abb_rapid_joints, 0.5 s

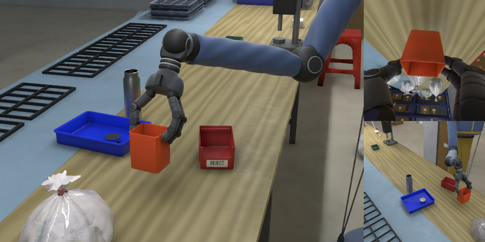R joints 37 -8 14 74 -51 -79 -83, 1032 -100 191, 47 31 -83, -57 82 -1, 85, tips 0 -58 177, 15 50 178, -15 50 178. Torso joints 851. Camera 1594 1096 770, -44 -81 -38, -88 48 -1
MoveAbsJ [36.6,-7.9,13.9,74.0,-50.8,-79.0,-82.8], vmax, fine, tool0;
g_MoveTo 84.9;
Set_thumb [0.0,-57.6,176.6];
Set_index [15.2,49.9,178.3];
Set_middle [-15.2,49.8,178.0];
Set_torso [851.0];

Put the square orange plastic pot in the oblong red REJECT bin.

MoveAbsJ [24.8,-4.8,3.1,95.2,-37.8,-85.4,-66.7], vmax, fine, tool0;
g_MoveTo 70.0;
Set_thumb [0.0,-45.0,176.0];
Set_index [15.2,39.1,177.4];
Set_middle [-15.2,38.7,177.0];
